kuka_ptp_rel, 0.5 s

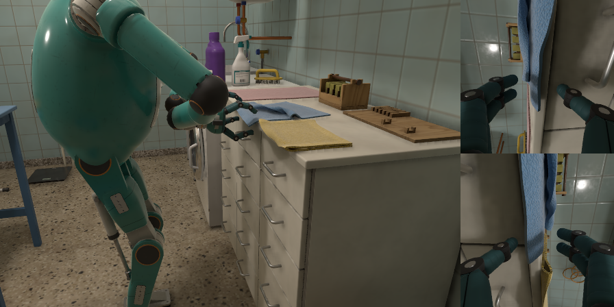R joints 53 37 -101 118 -42 -103 109, 419 -107 859, 99 0 -11, 11 1 99, 55, tips 0 -37 145, 12 36 146, -12 36 146. L joints 58 35 -106 117 -37 -106 114, 419 97 858, 99 -1 -12, -12 0 -99, 56, tips 0 37 145, 12 -35 146, -12 -38 147. Torso joints 487. Base. Camera 129 -1150 1133, 20 92 -34, 98 -21 -1

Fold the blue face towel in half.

R: PTP_REL {A1 -0.14, A2 0.08, A3 -0.10, A4 -0.25, A5 -0.15, A6 0.18, A7 0.26}
R: GRIP(55.6)
L: PTP_REL {A1 -0.06, A2 -0.05, A3 -0.03, A4 -0.18, A5 -0.04, A6 0.08, A7 0.08}
